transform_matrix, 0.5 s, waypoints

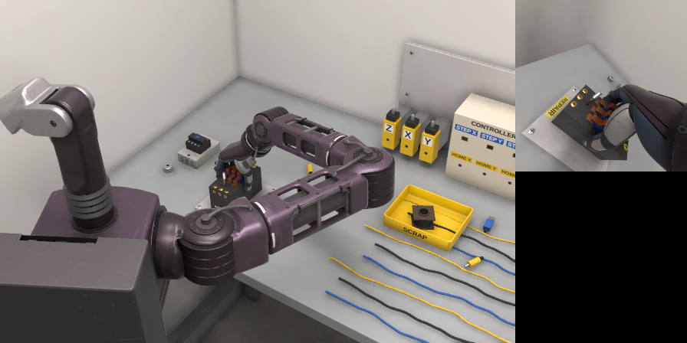R 480 -139 52, -2 -1 -100, 47 88 -1, 53, tips 13 6 104, 18 71 105, 4 72 105, -11 71 102, -22 71 91. Base. Camera -685 -349 1042, 77 11 -63, 10 -99 -4
matrix: -0.882 0.471 -0.019 0.480 0.472 0.882 -0.007 -0.139 0.013 -0.015 -1.000 0.052; gripper: 0.053; thumb: 0.013 0.006 0.104; index: 0.018 0.071 0.105; middle: 0.004 0.072 0.105; ring: -0.011 0.071 0.102; little: -0.022 0.071 0.091
base: 0.000 0.000 0.000

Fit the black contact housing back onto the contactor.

matrix: -0.882 0.471 -0.019 0.479 0.471 0.882 -0.007 -0.138 0.014 -0.015 -1.000 0.053; gripper: 0.060; thumb: 0.013 0.001 0.104; index: 0.018 0.076 0.105; middle: 0.003 0.077 0.105; ring: -0.011 0.076 0.102; little: -0.023 0.075 0.091
